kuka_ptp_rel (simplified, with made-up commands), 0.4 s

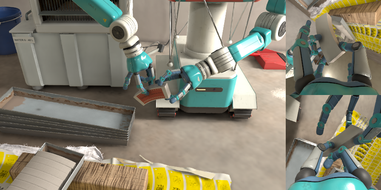R joints 71 76 -87 116 62 -33 89, 429 -250 300, 10 38 -92, 92 -39 -5, 18, tips 0 -5 123, -17 0 79, 0 26 125, -97 0 108. L joints 42 -7 -37 69 -130 27 119, 459 -201 308, 31 -87 -37, 2 40 -92, 43, tips 0 28 122, 75 0 122, 0 -29 122, -76 0 122. Torso joints 24. Camera 1181 -248 767, -83 -3 -55, -3 100 0

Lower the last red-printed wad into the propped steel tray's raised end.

R: GRIP(2.6)
R: SET_thumb({thumb_x 0.0, thumb_y -4.2, thumb_z 2.3})
R: SET_middle({middle_x 0.0, middle_y -1.4, middle_z -0.7})
L: GRIP(45.9)
L: SET_thumb({thumb_x 0.0, thumb_y 26.9, thumb_z 11.6})
L: SET_middle({middle_x 0.0, middle_y -37.0, middle_z 18.9})
